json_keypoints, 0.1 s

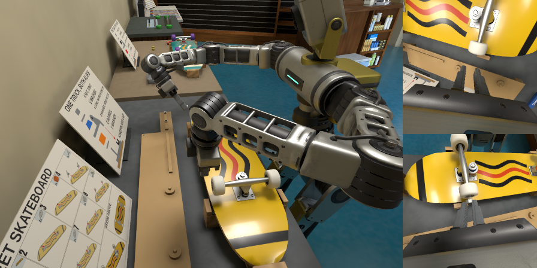R 437 -214 165, -55 28 -79, -1 94 34, 12. L 429 207 205, 0 -30 -95, 0 95 -30, 19. Base. Camera 511 703 645, -13 -82 -56, -99 16 -1
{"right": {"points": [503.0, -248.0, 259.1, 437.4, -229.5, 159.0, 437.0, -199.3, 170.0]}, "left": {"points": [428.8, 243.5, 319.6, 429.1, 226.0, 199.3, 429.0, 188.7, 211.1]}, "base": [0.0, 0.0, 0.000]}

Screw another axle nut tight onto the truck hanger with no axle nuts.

{"right": {"points": [502.1, -244.0, 247.1, 436.5, -219.7, 149.1, 436.3, -200.9, 155.9]}, "left": {"points": [428.8, 243.5, 319.5, 429.1, 225.9, 199.2, 429.0, 188.7, 211.0]}}
